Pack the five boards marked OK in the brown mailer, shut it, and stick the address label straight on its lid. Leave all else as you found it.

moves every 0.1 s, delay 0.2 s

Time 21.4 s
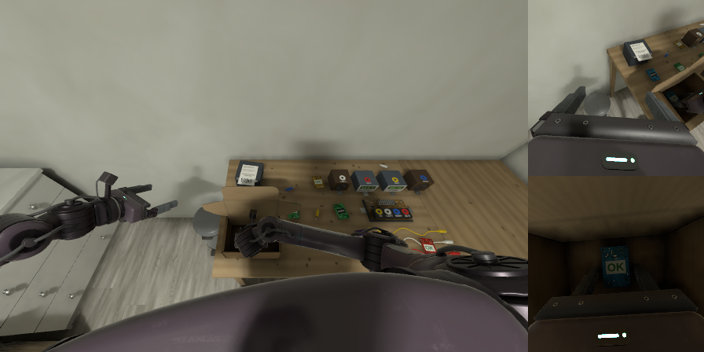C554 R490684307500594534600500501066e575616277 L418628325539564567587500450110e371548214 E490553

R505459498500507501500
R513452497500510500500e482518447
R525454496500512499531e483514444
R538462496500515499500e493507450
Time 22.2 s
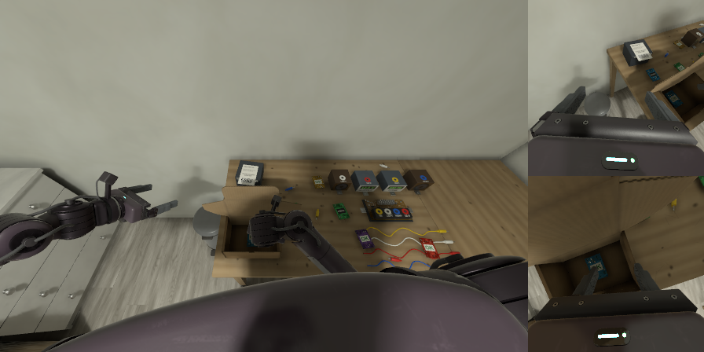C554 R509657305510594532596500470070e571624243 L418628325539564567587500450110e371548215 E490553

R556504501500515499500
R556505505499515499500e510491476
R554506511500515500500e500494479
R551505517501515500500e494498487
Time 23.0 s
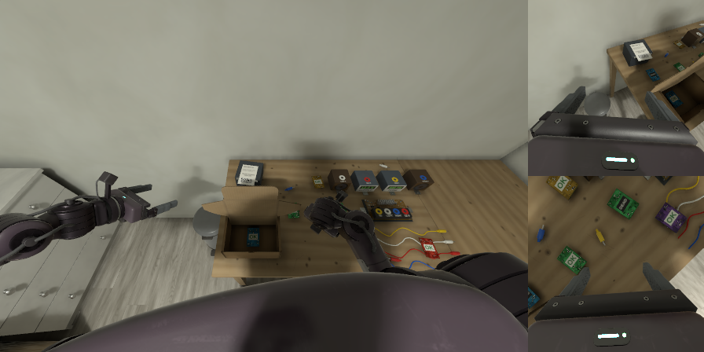C554 R556661315524594522572498431097e579619224 L418628326539564567587500450110e371549215 E490553

R520501548501517500500
R513500550501517500500
R508499552501517500500
R504498553501517499500
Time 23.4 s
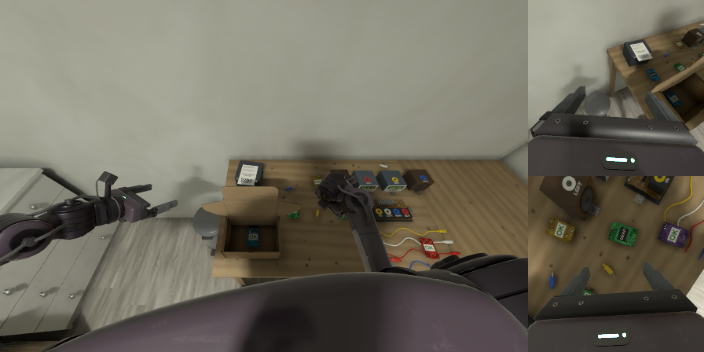C554 R567662335528594516552499415097e573623239 L418628325539564567587500450110e371548215 E490553

R501499552501517499500
R500502550501518500500
R499506546501516500500
R499510542502513500500
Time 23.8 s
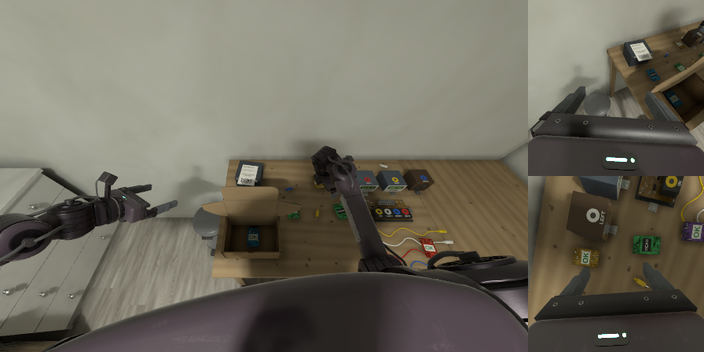C554 R568663358533594508528499404097e572621264 L418628325539564567587500450110e371548214 E490553

R500517533502509500500
R500525522
R500522511
R500510503
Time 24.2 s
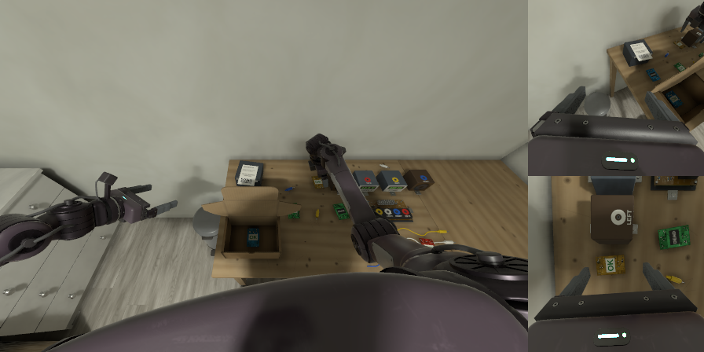C554 R568668373534594503510500401097e570613283 L418628325539564567587500450110e371548214 E490553

hold
hold
hold
R501511500
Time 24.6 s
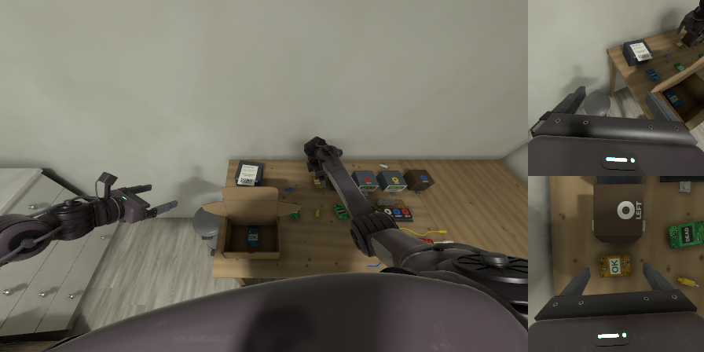C554 R568674376534594504510500401097e570611287 L418628325539564567587500450110e371548214 E490553

R501522501
R500525501500499500500
R500522500e497493511
R500513499
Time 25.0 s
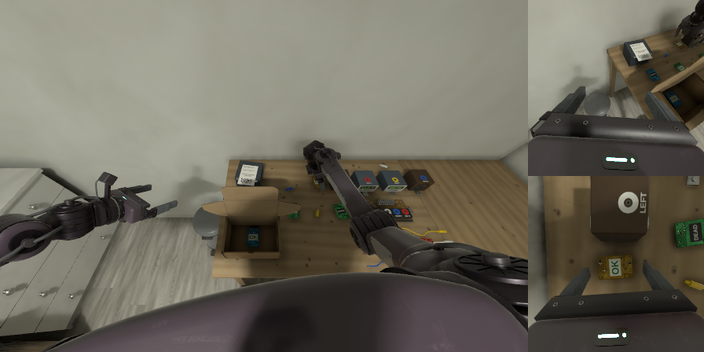C554 R568680377534594504510500401097e570611288 L418628325539564567587500450110e371548214 E490553

hold
hold
R501499499500500500472
R501499499
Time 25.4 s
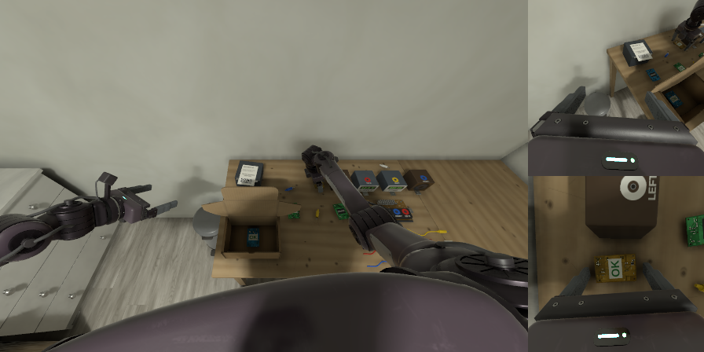C554 R568685377534594504511500401097e569609290 L418628325539564567587500450110e371548214 E490553

hold
hold
hold
hold
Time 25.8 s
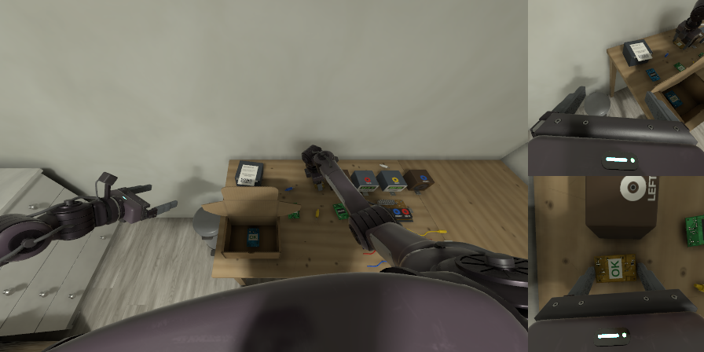C554 R568685377534594504511500401074e569609290 L418628325539564567587500450110e371548214 E490553

R500497498500499500500
R500484496500497500493
R499471491500494500500
R497467480500490501500
R496469470500488501500
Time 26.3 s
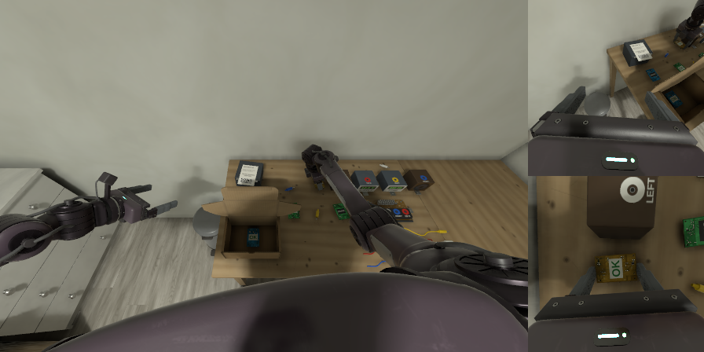C554 R568682376534594505513500401074e570610288 L418628325539564566587500450110e371548214 E490553

R495473463499485501504
R493478460499483501500
R493482456499483501500
R492484452498483501500
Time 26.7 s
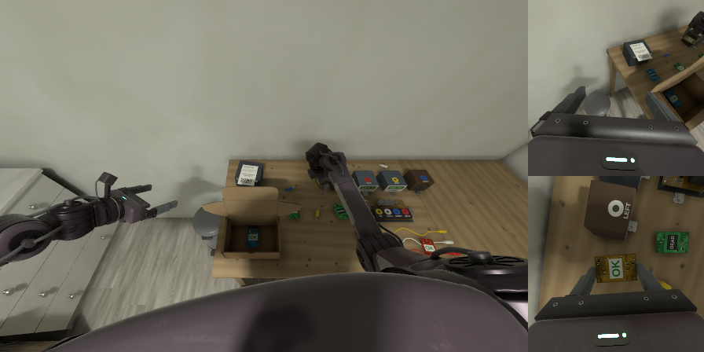C554 R566670367532594510529501404074e573618273 L418628325539564567587500450110e371548214 E490553

R490486450498483501500
R489487449499482502500e480507452
R487488451499482502500e478504453
R484490453499483501500e481499455
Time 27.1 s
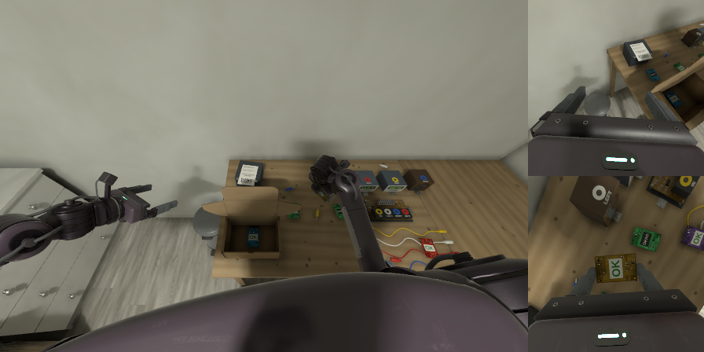C554 R562661348526595517553501415074e569624252 L418628325539564567587500450110e371548214 E490553

R480491454499484500500e492495457
R477492455500485499500e506491459
R471494457501485499500e520489467
R464496461502484499500e530489480
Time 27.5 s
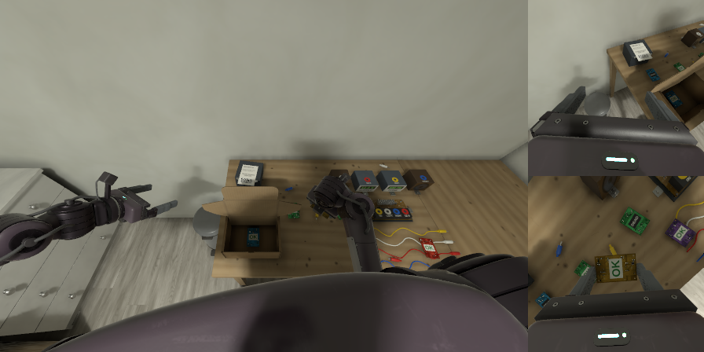C554 R555656324519595523575501434074e563624231 L418628325539564567587500450110e371548215 E490553

R457500469502484499500e530493500
R452502478501483499500
R448504487500483500500
R446506494500484501500
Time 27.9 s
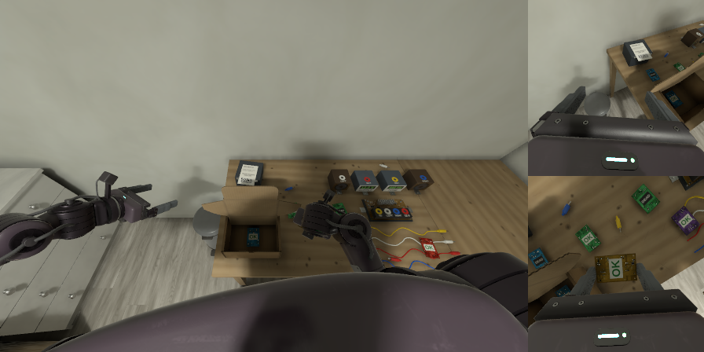C554 R542653309516594530587500451074e575619223 L418628326539564567587500450110e371548215 E490553

R446506500500484501500
R447506504500484500500e474511533
R448506506499484500500
R451506506499484501500
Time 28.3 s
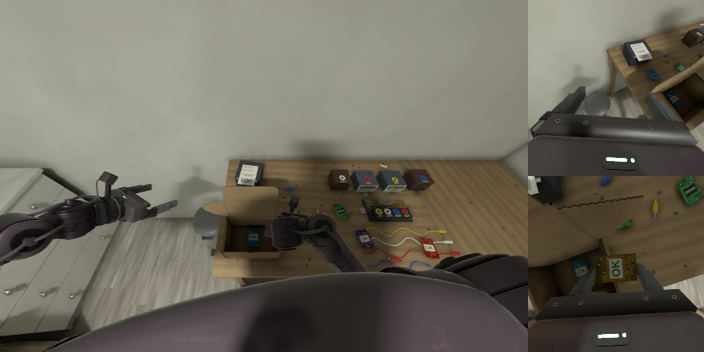C554 R519655304509594534597500475074e575623235 L418628326539564567587500450110e371549215 E490553

R460504504500489501500
R471502502501495501500
R485501500500498501500
hold
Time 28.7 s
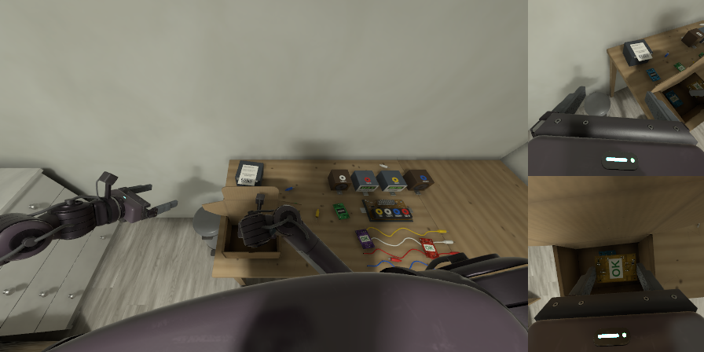C554 R496658307501594534600499498074e564625248 L418628325539564567587500450110e371548215 E490553

R501499499500500500500
R501499499
hold
hold
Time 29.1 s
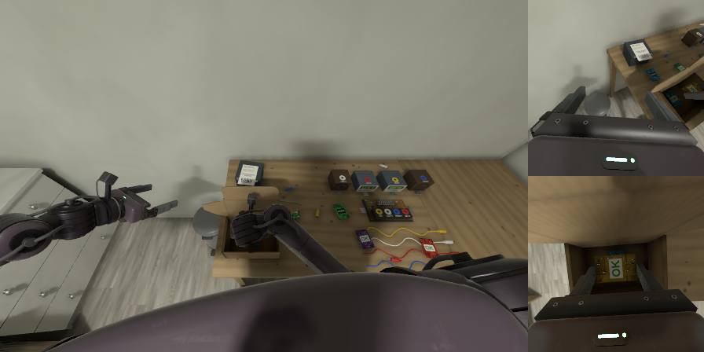C554 R490658307500594534600500501074e562625251 L418628325539564567587500450110e371548215 E490553

hold
R502500500
hold
hold
hold
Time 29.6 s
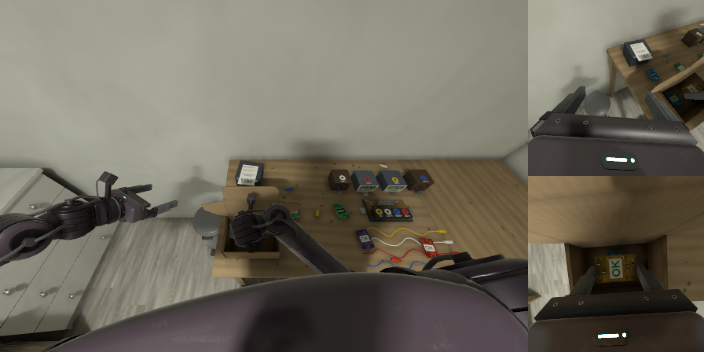C554 R490658307500594534600500501074e562625251 L418628325539564567587500450110e371548214 E490553

R501512499
R500525499
R501532500
R501534500
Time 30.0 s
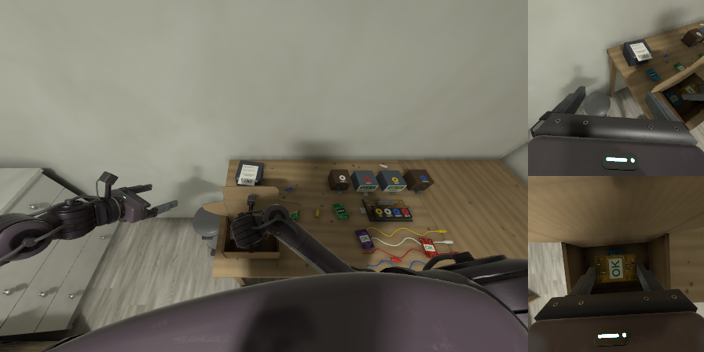C554 R490662307500594534600499501074e564625254 L418628325539564567587500450110e371548215 E490553

R501531500
R501526499
R501519498
R502513499500500501517e501492517
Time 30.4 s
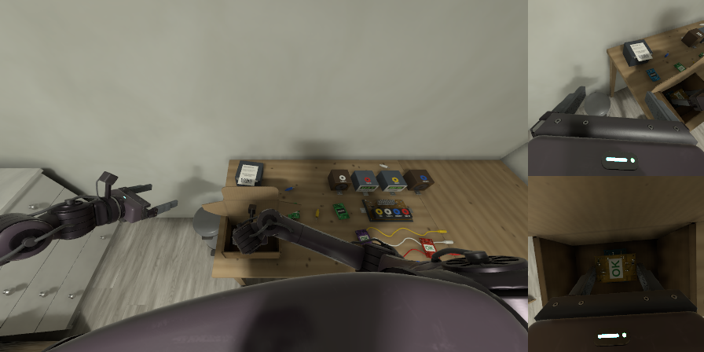C554 R490677308500594535600499500074e572620270 L418628325539564567587500450110e371548214 E490553

R502506499e499495510
R501501500
hold
hold
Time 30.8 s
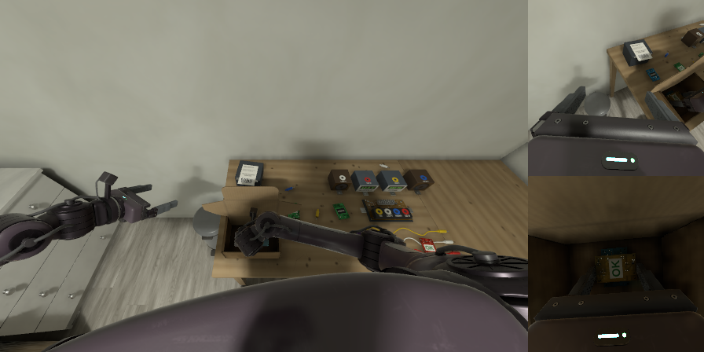C554 R490682308500594535600500500082e573616278 L418628325539564567587500450110e371548214 E490553

hold
R501497499500499500500
R501484498500493500500
R501471498500487500500
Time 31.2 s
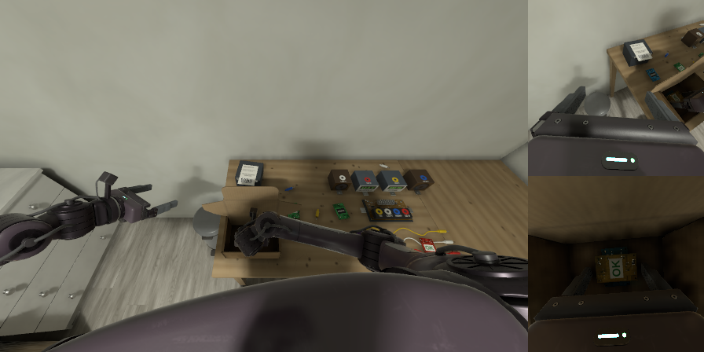C554 R490682308500594534600500501091e573616278 L418628325539564567587500450110e371548214 E490553

R504465498500484500500
R508465497500483500506
R516468497501482500500e499512451
R524472496502482501500e508506450
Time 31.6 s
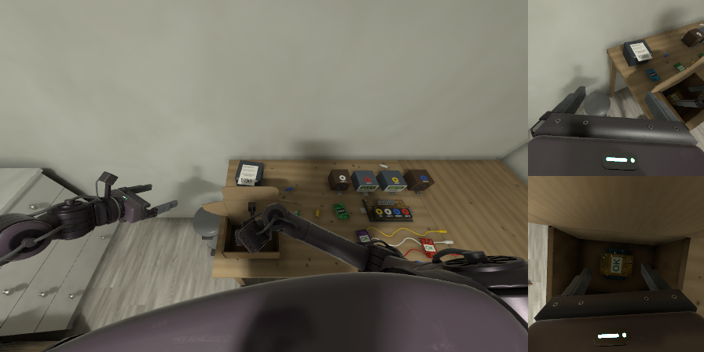C554 R491669307492594533598501521091e573620269 L418628325539564567587500450110e371548214 E490553

R534478495503482501500e521499458
R541486495503482501500e536490475
R545492498503482501500e555477498
R546496503502482501500e566465507
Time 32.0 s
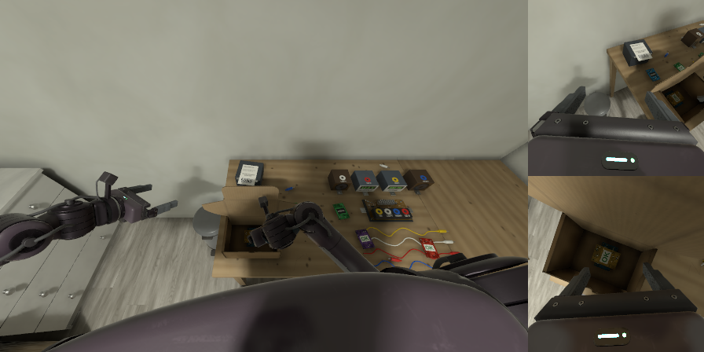C554 R503658305482593532588501547097e577623248 L418628325539564567587500450110e371548215 E490553

R544500507501481501500e559461504
R542503510500481500500
R541504513500482500500
R541505517501482500500
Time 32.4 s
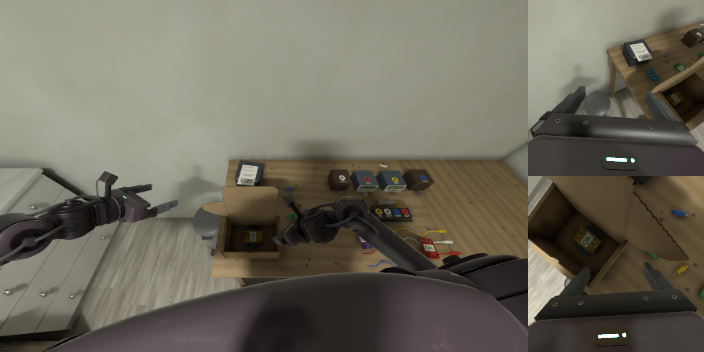C554 R520657307473592529573500568097e603609247 L418628325539564567587500450110e370549215 E490553

R535507519501482500500
R526508521500481500500
R515509524500481499500
R505510526500482498500
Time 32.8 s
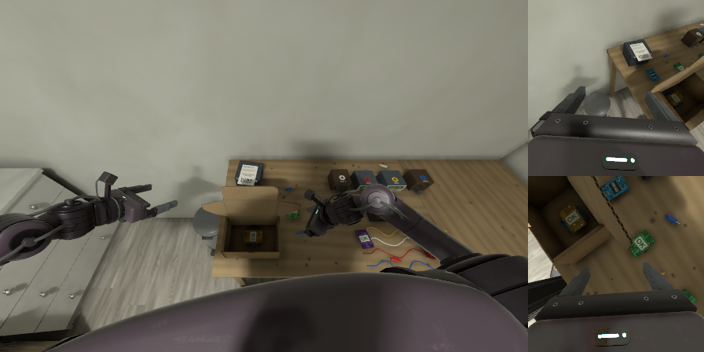C554 R538660316465592519548500588097e615596249 L418628325539564567587500450110e370548215 E490553

R495510527499482497500e484508541
R487510528499482497500e482503548
R485511525500482497500e481499546
R487512520500482497500e482497541
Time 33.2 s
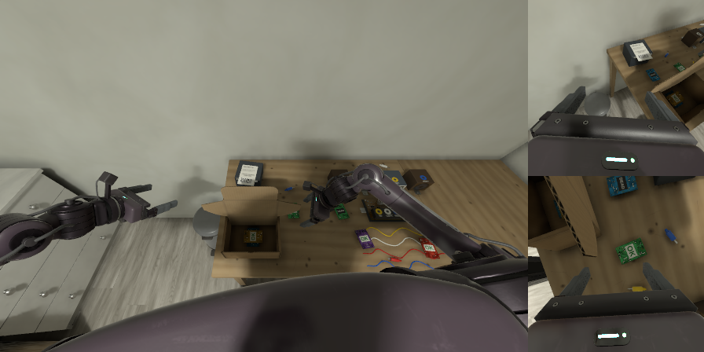C554 R539664328464593508521500598097e612597262 L418628325538564567587500450110e370548214 E490553

R490516516500485498500e483498531
R493520512500489500500
R497513506500494500500
R499504501
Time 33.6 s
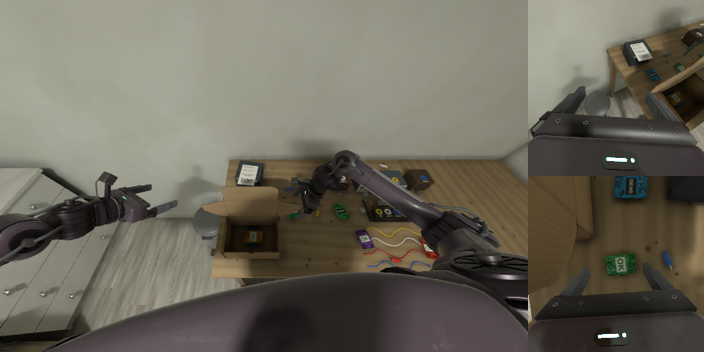C554 R534670336466594499498500600097e604596280 L418628325539564567587500450110e371548214 E490553

hold
hold
R501510500
R501521501
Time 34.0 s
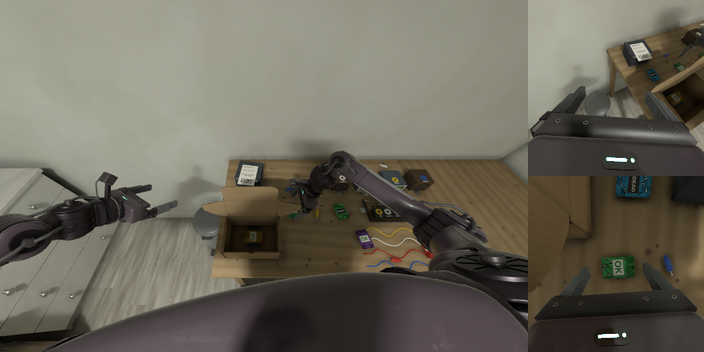C554 R533674337466594497492500600097e601598282 L418628325539564567587500450110e371548214 E490553

R500525500
R499522500
R500513499
R501504499
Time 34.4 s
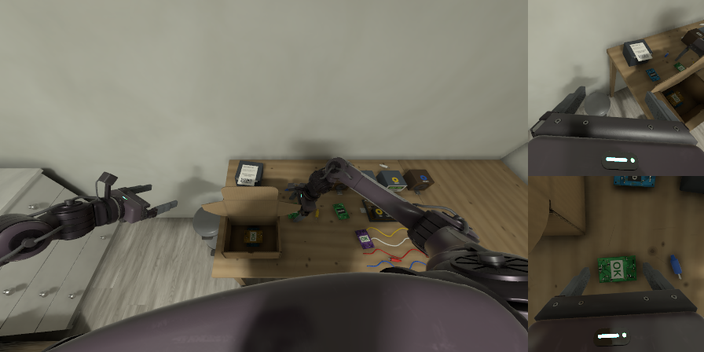C554 R533683338466594497492500600097e599600282 L418628325539564567587500450110e371548214 E490553

R501500499
R501499499500500500472
hold
hold
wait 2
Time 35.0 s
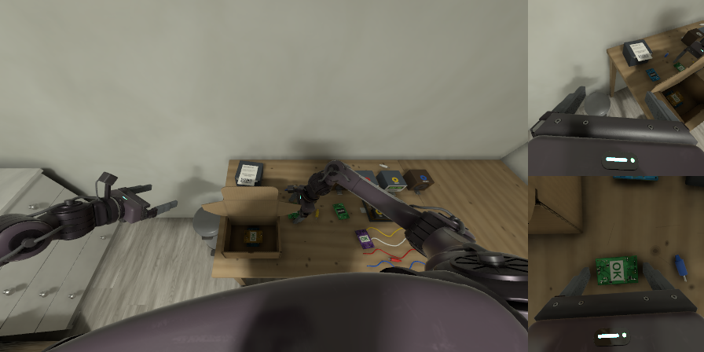C554 R533685338466594497492500600097e598601282 L418628325539564567587500450110e371548214 E490553

hold
hold
hold
R501498498501500500493
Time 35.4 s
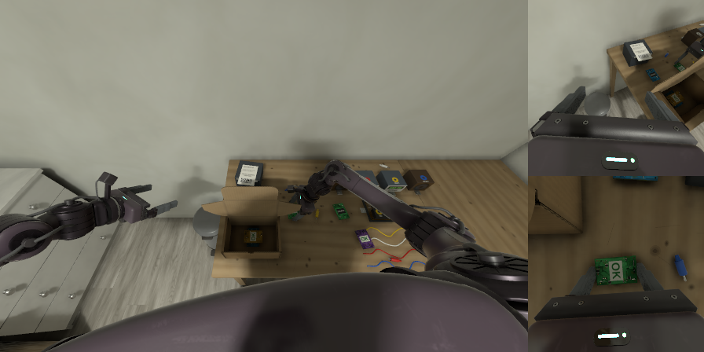C554 R533685338466594497492500600074e598601282 L418628325539564567587500450110e371548214 E490553

R502488494501501500500
R503477488500502501504
R506471478499506502500
R508470469498511503500
R508472462497513504500
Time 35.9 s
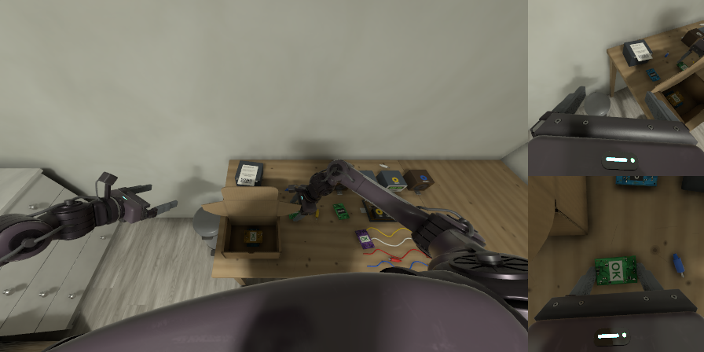C554 R533680335466594498494499600074e602599279 L418628325539564567587500450110e371548214 E490553

R507473460497513505500
R502474461497514505500
R493476462498514504500
R480480467499513501500
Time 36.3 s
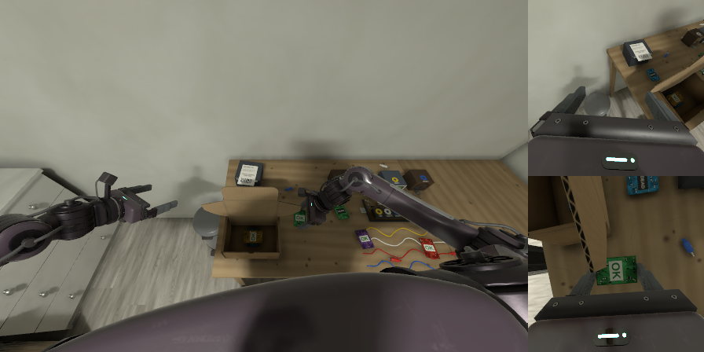C554 R537667320461592502513503599074e615590267 L418628325539564567587500450110e370548214 E490553

R468483473499512499500
R459489482500512498500
R455494490500511497500
R453497497500508497500
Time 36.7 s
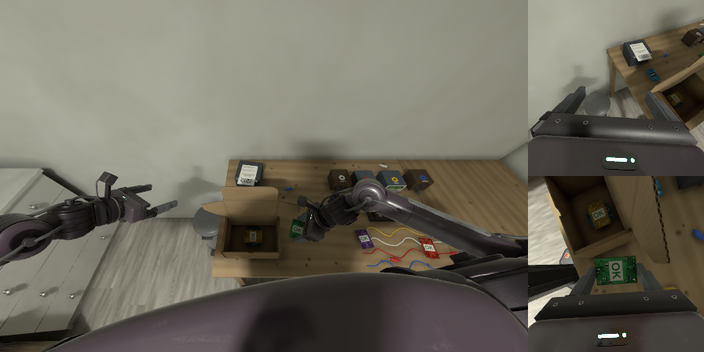C554 R528658306460591508533506594074e619587262 L418628325539564567587500450110e370548215 E490553

R453500502501506497500e453532535
R453503506501504497500e455516545
R456504509501503497500e455506547
R464503507501502497500e462500538
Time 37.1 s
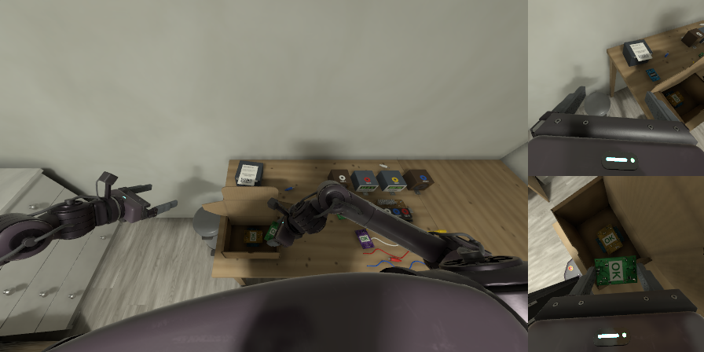C554 R508657304466593514546503589074e602604272 L418628325539564567587500450110e371548215 E490553

R474501504501502499500e472497526
R487499501e486498513
Re495499504
R502499498500500500500
